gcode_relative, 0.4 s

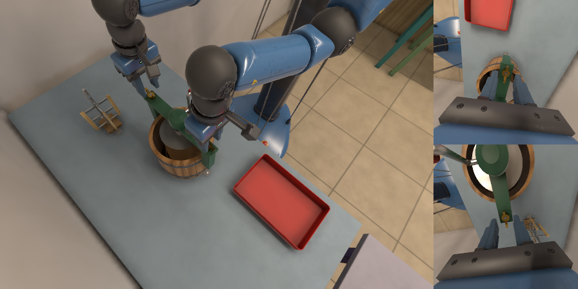R 585 -116 281, 0 0 -100, 100 1 0, 34. L 584 115 281, 0 0 -100, 100 1 0, 34. Base. Camera 748 263 739, -33 -25 -91, -68 73 5

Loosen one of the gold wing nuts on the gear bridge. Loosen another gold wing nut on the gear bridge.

T1 G91 G1 X-1.3 Y-0.1 Z-16.9 A0.0 B0.0 C-0.5 S33.7
T2 G91 G1 X0.0 Y-0.1 Z-17.0 A-0.3 B-0.3 C0.0 S34.4
